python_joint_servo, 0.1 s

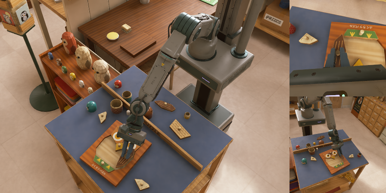R joints -20 52 -11 88 -100 -12 -81, 751 171 65, 57 22 -79, 36 -93 0, 11. Torso joints 524. Camera 1076 624 1144, -43 -45 -78, -73 68 1
arm.servo_j([-0.343, 0.905, -0.197, 1.539, -1.743, -0.214, -1.411])
arm.gripper.move(0.011)
torso.move(0.524)

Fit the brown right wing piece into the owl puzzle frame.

arm.servo_j([-0.321, 0.912, -0.163, 1.540, -1.711, -0.195, -1.460])
arm.gripper.move(0.000)
